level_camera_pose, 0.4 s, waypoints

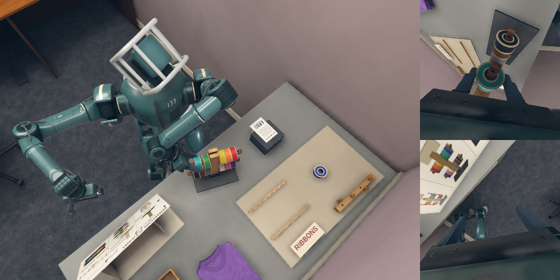R -489 1112 246, 0 100 0, -98 0 -18, 110. L -69 1081 383, 65 76 -2, -28 26 92, 58. Base. Camera 1274, -1 91 41, 100 1 0
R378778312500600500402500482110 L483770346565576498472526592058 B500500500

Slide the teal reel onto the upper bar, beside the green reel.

L485771346565576498472526592051 B501500500
